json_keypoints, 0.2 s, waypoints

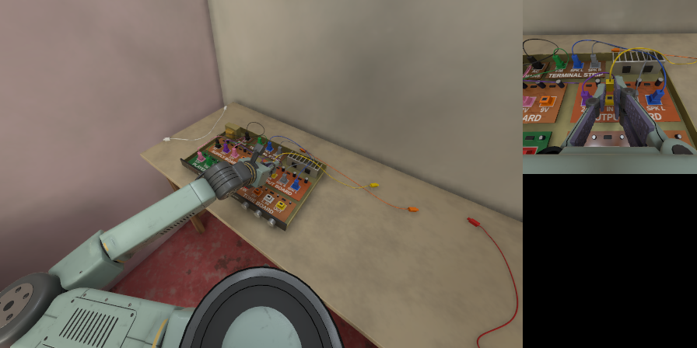R 686 -31 82, 70 -49 -52, -59 -81 -3, 12. Base. Camera 235 0 548, 67 0 -75, 0 -100 0
{"arm": {"points": [602.3, 27.4, 145.0, 695.5, -18.4, 82.8, 676.7, -44.2, 81.9]}, "base": [0.0, 0.0, 0.000]}

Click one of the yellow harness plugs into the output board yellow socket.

{"arm": {"points": [602.5, 27.5, 142.8, 692.1, -22.9, 80.0, 680.2, -39.1, 79.3]}}
